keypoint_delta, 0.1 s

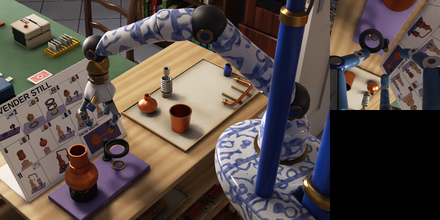R -192 1020 1215, -1 100 0, -76 0 65, 64, tips 0 -40 146, 34 20 147, -35 20 146. Base. Camera 1221, 0 63 78, 100 0 0

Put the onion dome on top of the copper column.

R521512548505501497498501503t500500500i500500500m499500500 B500500500
